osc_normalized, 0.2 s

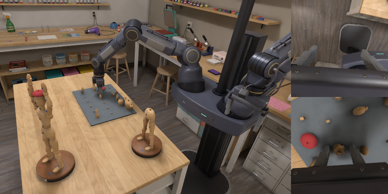R 440 -574 23, 0 -1 -100, 31 95 -1, 48. L 240 254 266, 0 0 -100, 0 -100 0, 110. Base. Camera 923 499 707, -54 -66 -52, -80 60 7

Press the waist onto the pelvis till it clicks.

[0.001, 0.005, -0.003, 0.000, 0.000, 0.000, 0.85, 0.000, 0.000, 0.000, 0.000, 0.000, 0.000, -1.00, 0.000, 0.000, 0.000]
